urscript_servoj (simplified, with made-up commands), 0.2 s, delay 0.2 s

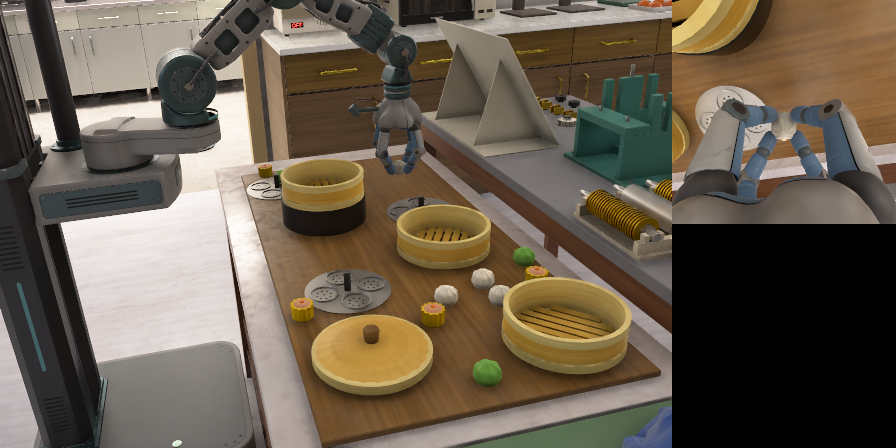R joints 18 -22 43 86 0 51 -30, 667 -17 801, 0 0 -100, 83 56 0, 31, tips 0 -25 157, 25 0 157, 0 25 157, -26 0 157. Torso joints 538. Base. Camera 225 -1367 1306, 19 89 -42, 97 -23 -5
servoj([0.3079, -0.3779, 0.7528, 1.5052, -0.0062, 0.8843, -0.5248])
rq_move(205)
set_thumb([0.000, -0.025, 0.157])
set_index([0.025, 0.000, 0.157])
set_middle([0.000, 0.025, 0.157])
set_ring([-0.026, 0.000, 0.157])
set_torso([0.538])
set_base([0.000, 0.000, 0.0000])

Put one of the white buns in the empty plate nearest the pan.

servoj([0.3428, -0.2511, 0.9039, 1.1871, -0.0032, 1.0486, -0.6868])
rq_move(228)
set_thumb([0.000, -0.022, 0.156])
set_index([0.018, 0.000, 0.154])
set_middle([0.000, 0.018, 0.154])
set_ring([-0.019, 0.000, 0.154])
set_base([0.000, 0.000, 0.0002])
